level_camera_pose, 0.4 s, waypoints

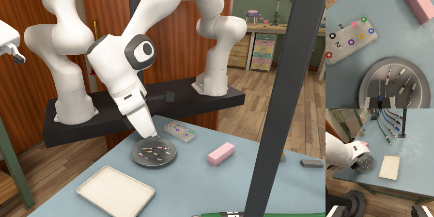R -337 123 435, 80 59 -12, -28 19 -94, 80. L -36 345 540, 45 89 -3, 18 -12 -98, 4. Camera 404, -1 45 89, 100 1 0
R416531359580559488472519406080 L491586385545589497518488402004

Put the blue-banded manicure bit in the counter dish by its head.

L491587385547588498515490402000
